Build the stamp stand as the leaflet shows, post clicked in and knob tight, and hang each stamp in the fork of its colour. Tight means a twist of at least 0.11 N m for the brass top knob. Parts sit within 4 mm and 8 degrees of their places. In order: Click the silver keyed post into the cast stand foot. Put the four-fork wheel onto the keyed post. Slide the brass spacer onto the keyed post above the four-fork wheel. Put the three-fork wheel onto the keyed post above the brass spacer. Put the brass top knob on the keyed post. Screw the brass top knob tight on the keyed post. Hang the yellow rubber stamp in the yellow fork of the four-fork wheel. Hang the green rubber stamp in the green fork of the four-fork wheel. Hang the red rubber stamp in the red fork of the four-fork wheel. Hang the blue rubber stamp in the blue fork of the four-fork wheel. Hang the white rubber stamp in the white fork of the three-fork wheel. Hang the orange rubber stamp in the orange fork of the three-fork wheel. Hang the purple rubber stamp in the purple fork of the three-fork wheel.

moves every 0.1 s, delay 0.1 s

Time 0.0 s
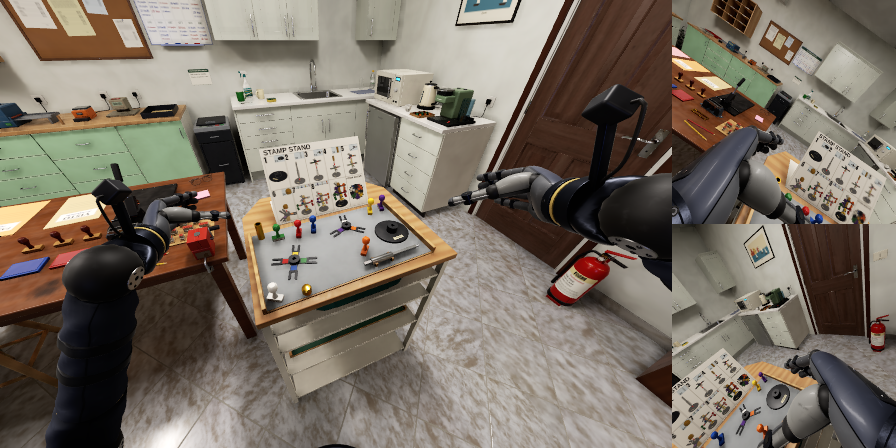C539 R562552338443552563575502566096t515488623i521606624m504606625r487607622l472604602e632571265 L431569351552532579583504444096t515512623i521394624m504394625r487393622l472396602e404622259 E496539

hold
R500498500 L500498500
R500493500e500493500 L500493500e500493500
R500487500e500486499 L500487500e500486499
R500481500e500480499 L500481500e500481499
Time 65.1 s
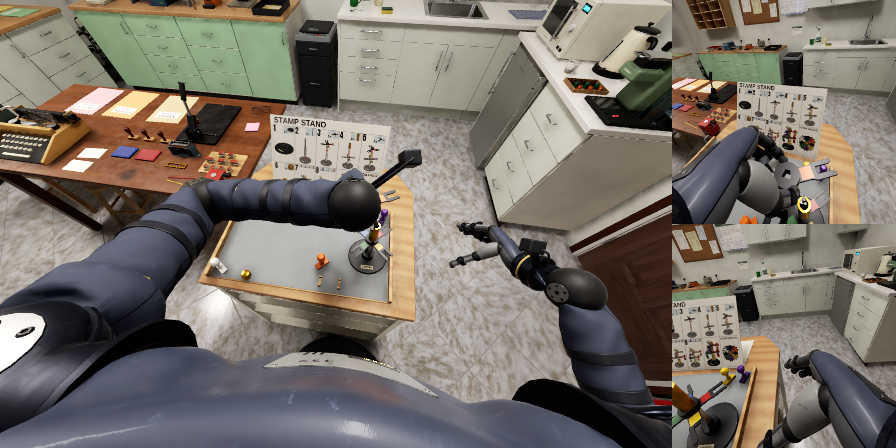C557 R578627316440574530544500590096t515488623i521606624m504606625r487607622l472604602e604611201 L522604333545586523547500412020t515478624i515432625m507455563r489457556l478458551e436587319 E508557

L511525496500495500500e515512494
L503519499
L500510500
hold
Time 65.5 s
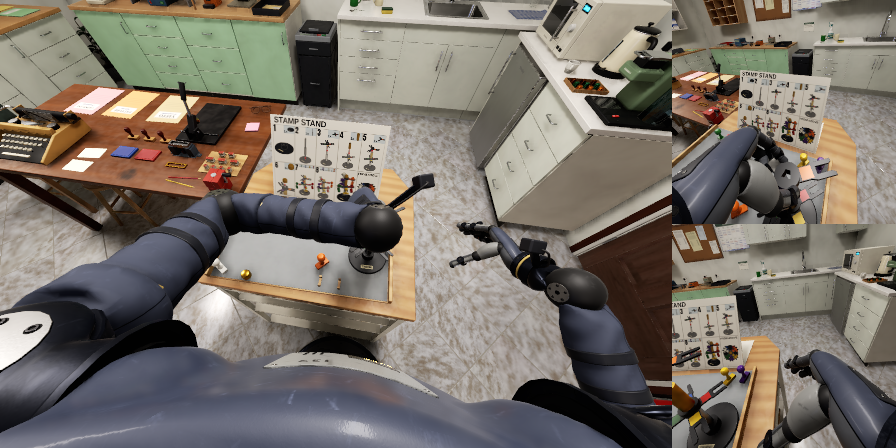C557 R578626316440574530544500590096t515488623i521606624m504606625r487607622l472604602e604611201 L527612332543586527552500415020t515478624i515432625m507455563r489457556l478458551e444592317 E508557

hold
L500500499
hold
hold
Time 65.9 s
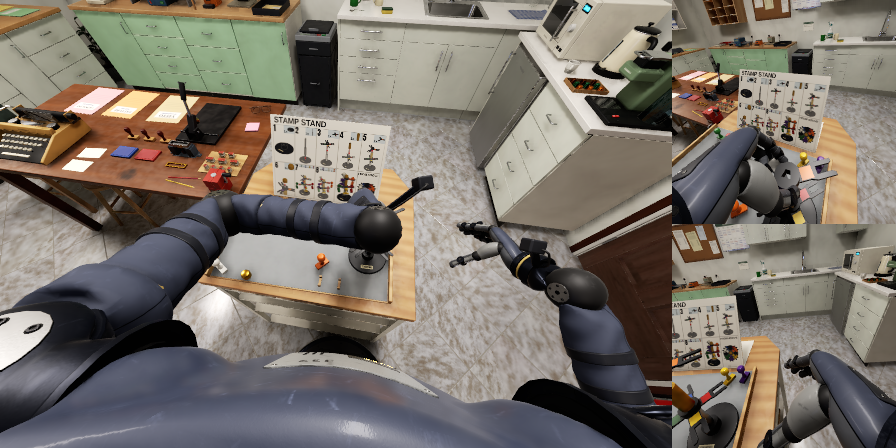C557 R579626316440574530544500590096t515488623i521606624m504606625r487607622l472604602e604611201 L527613331544586526552500415020t515478624i515432625m507455563r489457556l478458551e444592316 E508557

L500500500500501500500
L500501500500502500500
L501501500500503500500
L501501500
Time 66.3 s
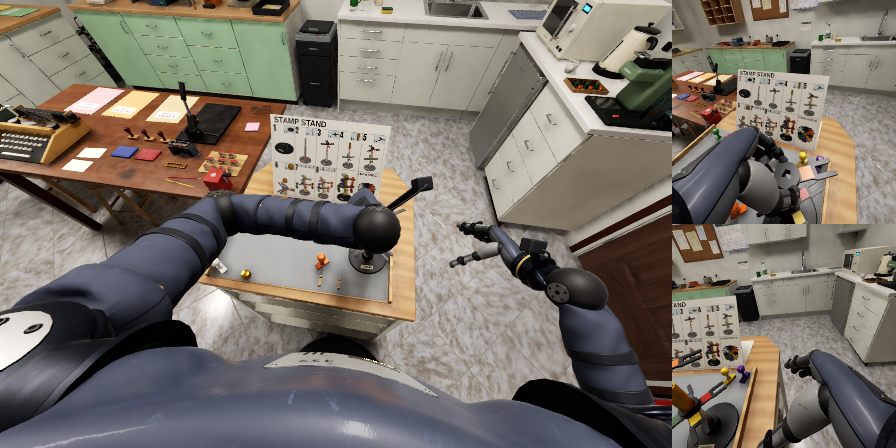C557 R579626316440574530544500590096t515488623i521606624m504606625r487607622l472604602e604611201 L527614331544586525550500414020t515478624i515432625m507455563r489457556l478458551e444592316 E508557

L500502500499502500500
L500504500499502500500
L500506500
L500507500
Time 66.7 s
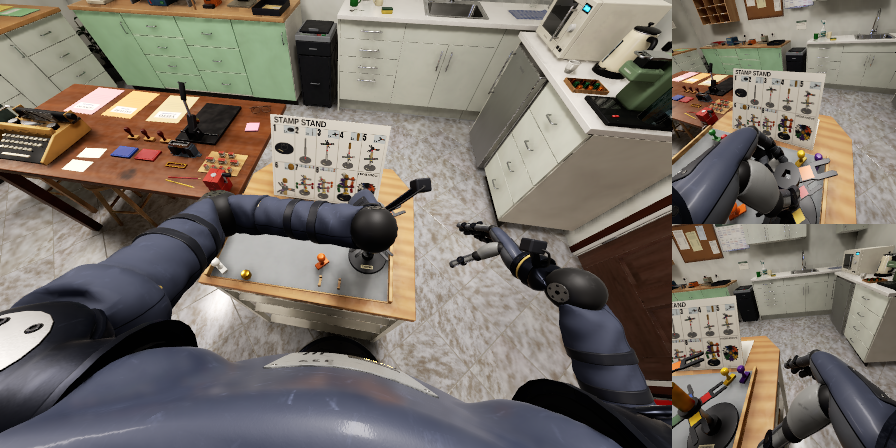C557 R579626316440574530544500590096t515488623i521606624m504606625r487607622l472604602e604611201 L527615331545586523548499412020t515478624i515432625m507455563r489457556l478458551e443593316 E508557

L500506500
L500506500t502480495r500499500
hold
hold
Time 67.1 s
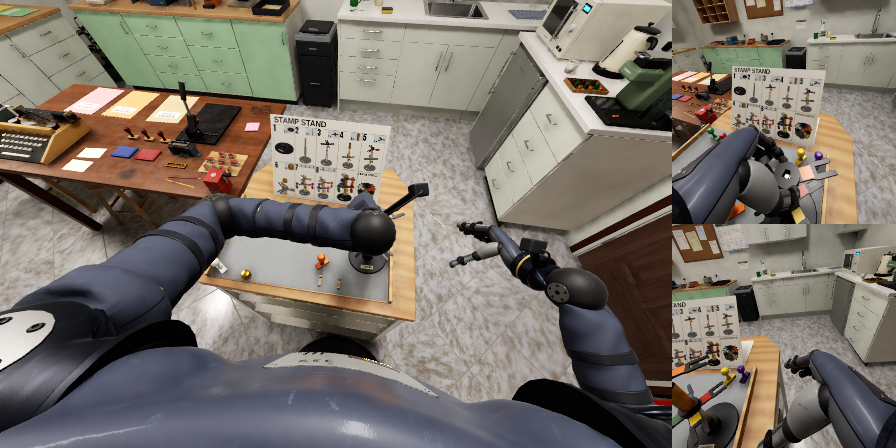C557 R579626316440574530544500590096t515488623i521606624m504606625r487607622l472604602e604611201 L527618331545586523548499412020t515478624i515432625m507455563r490457556l478458551e442594315 E508557

hold
L499501499
L499504500
L499505500501501500500
L500505500
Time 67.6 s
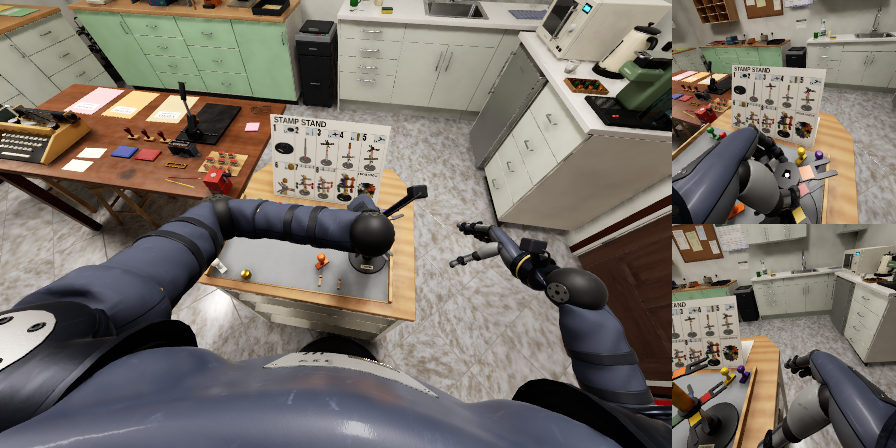C557 R579626316440574530544500590096t515488623i521606624m504606625r487607622l472604602e604611201 L527619331545586523548499412020t515478624i515432625m507455563r490457556l478458551e442594315 E508557

L500505500500500500500
L500506500
L500506500
L499505500
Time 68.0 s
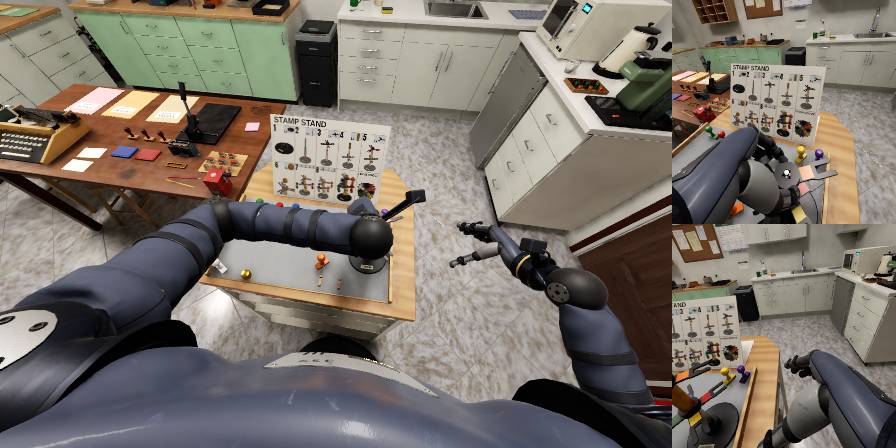C557 R579626316440574530544500590096t515488623i521606624m504606625r487607622l472604602e604611201 L527622331545586523547499412020t516478624i515432625m507455563r490457556l478458551e441595314 E508557

L499504499
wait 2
L500500500
hold
Lt501490498i501510498
L500499500t501500500i500501500e500496502
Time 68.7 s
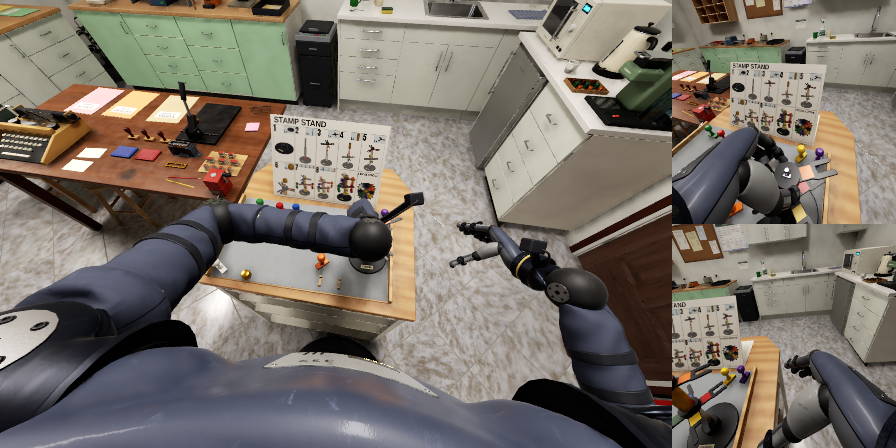C557 R579626316440574530544500590096t515488623i521606624m504606625r487607622l472604602e604611201 L527623331545586524548499412020t516478624i515432625m507455563r490457556l478458551e441596314 E508557

Lt500502500i500499500
L500499500t500503500i500497500
Lt499503500i500496500
Lt499507500i500491500m500501503r500501502l500501501
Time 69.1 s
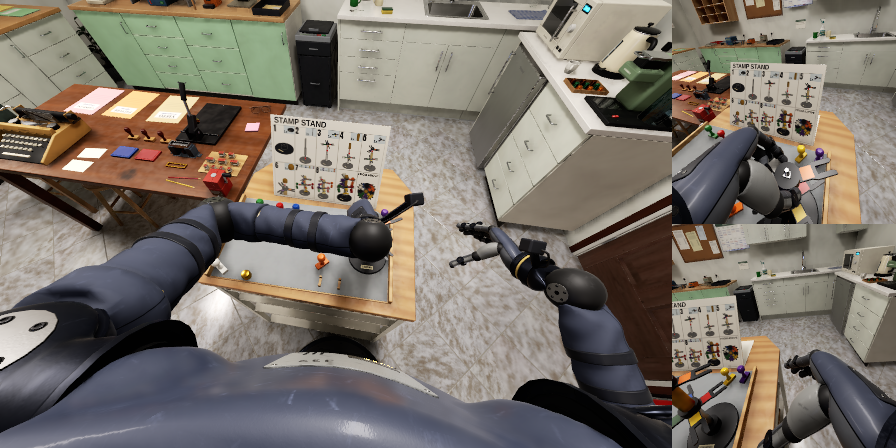C557 R579627316440574530544500590096t515488623i521606624m504606625r487607622l472604602e604611201 L527623331545586524547499412023t516481624i515430625m507455563r490457556l478458551e441595314 E508557

L500499500t499507500i500490500m500501506r500500504l500500503
Lr500501504l500501503
Lm499500506r501503504l501502506
L499498500m499500505r500503504
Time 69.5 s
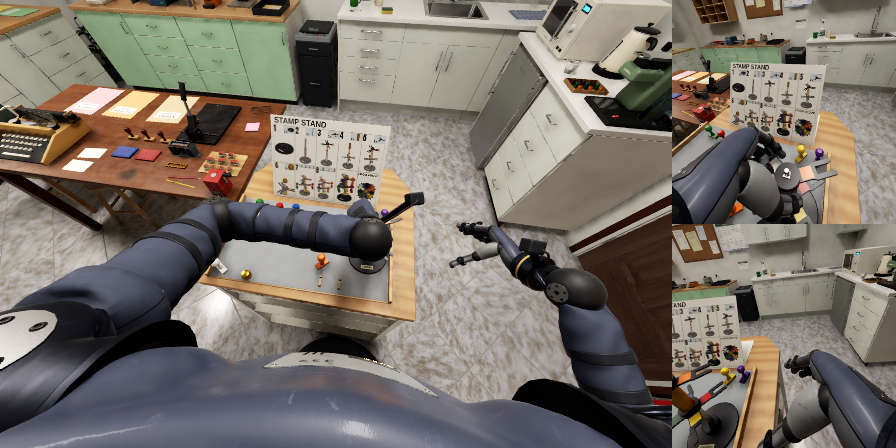C557 R579627316440574530544500590096t515488623i521606624m504606625r487607622l472604602e604611201 L527623331545586524548499412035t515488624i515419626m507456569r490458560l478459554e441595314 E508557

L495492498m500500505r500502504l500500503
L491485496r500500502l500500502
L489480494r500500502
L489479494r500500502
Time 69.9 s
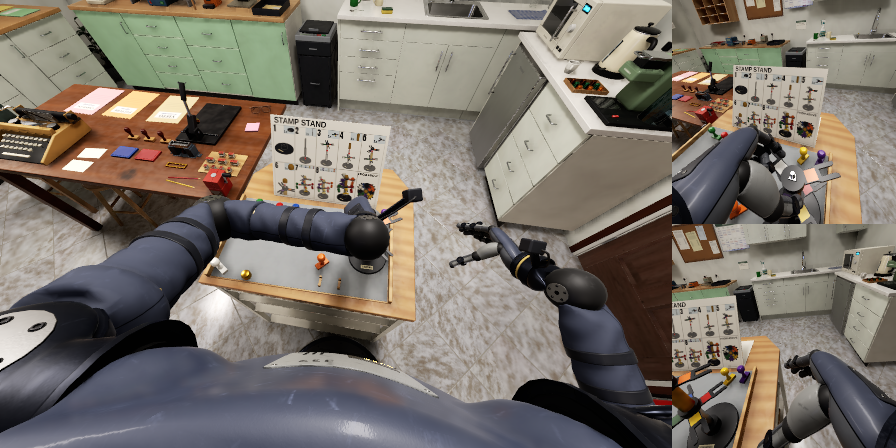C557 R579627316440574530544500590096t515488623i521606624m504606625r487607622l472604602e604611201 L525618330545586524547499412036t515489624i515418625m506456574r490460564l478460558e440595315 E508557

L491482495l501500501
L494487496r500499501e498493504
L497493498e499495503
hold
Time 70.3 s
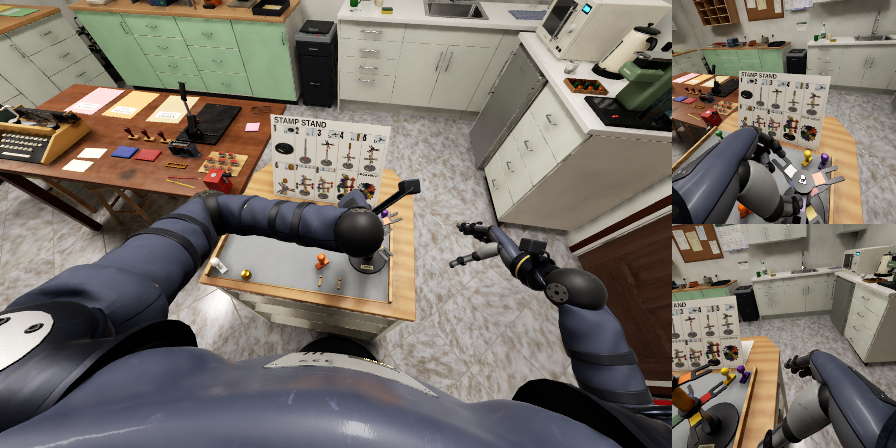C557 R579627316440574530544500590096t515488623i521606624m504606625r487607622l472604602e604611201 L522612328545586524547499412036t515489624i515418625m507456574r490460566l479461559e438592316 E508557

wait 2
Li500498500m500500501
Lt500505501i502492501m499499512
Lt500514501i505484501m498486535
Lt500520499i506483499m499463546
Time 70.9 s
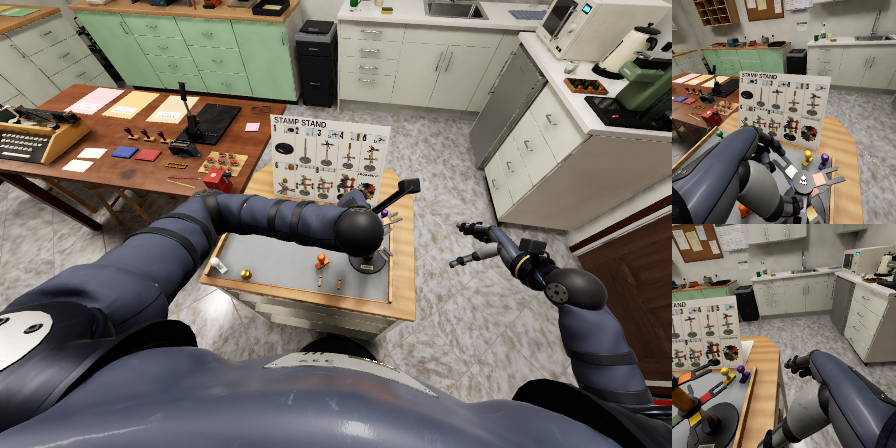C557 R579627316440574530544500590096t515488623i521606624m504606625r487607622l472604602e604611201 L521611328545586524547499412042t515491625i516413626m506456582r490460566l479460560e438592316 E508557

Lt500518498i506485498m501443537
Li504491498m502456516
Lm501474502
Lm500488499
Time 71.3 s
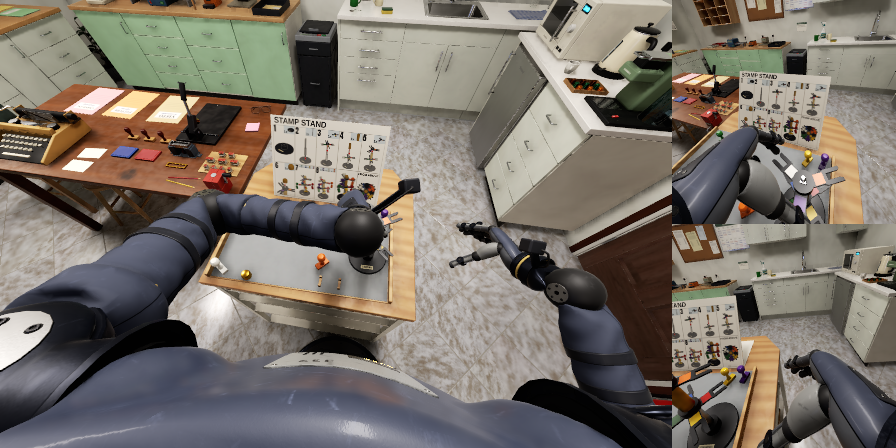C557 R579627316440574530544500590096t515488623i521606624m504606625r487607622l472604602e604611201 L521611328545586524547499412096t515511623i523395625m506405626r490460566l479460560e438592316 E508557

Lm500493500
L498501500t500492501i500504501m500506500
L489506499499503502500t500484501i500512501m500512500
L477511497498506504500t500485501i500512501m500512500
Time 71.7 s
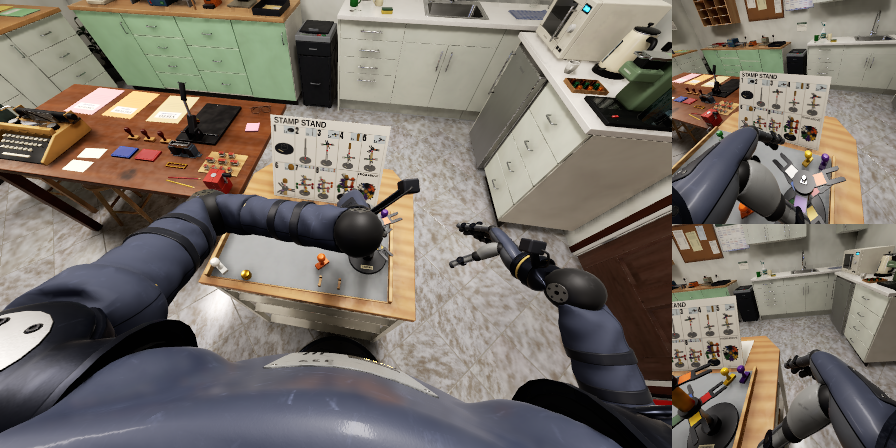C557 R579627316440574530544500590096t515488623i521606624m504606625r487607622l472604602e604611201 L521611328545586524548499412096t515510623i523395625m506396625r490460566l479460560e438592316 E508557

L464516495498509505500t500488500i500511500m500512500
L456520494497511506500t500487500i500511500m500512500e444492488
L453523494497512507500t500487500i500511500m500512500e440487484
L453523494497512507500t500494500i500511500m500511500e441485479
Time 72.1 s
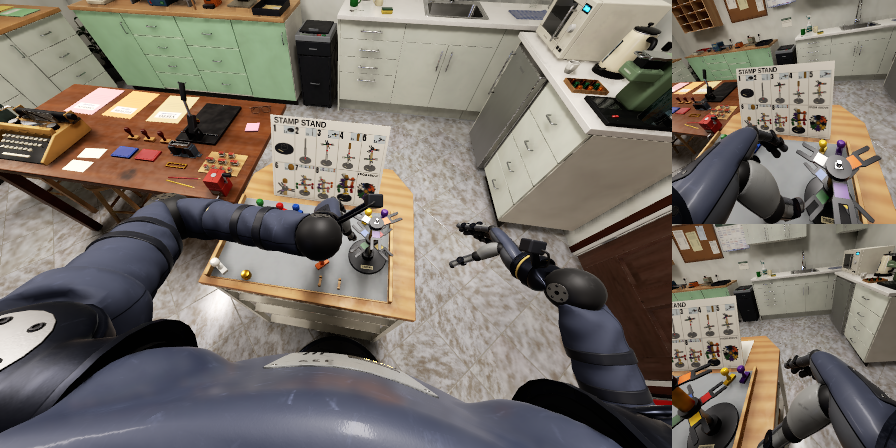C557 R579627316440574530544500590096t515488623i521606624m504606625r487607622l472604602e604611201 L505619326540591514534500406061t515490624i523413626m506415625r490460566l479460560e420591313 E508557

L454523493498512507500t500497500i500504500m500505500e442483474
L454523493498512508500t500498500i500505500m500504500e446481471
L453523493498512508500t500502500i501500500m500501500e450478468
L453523493499512508500t500496499i500504499m500504499l500500499e454477465
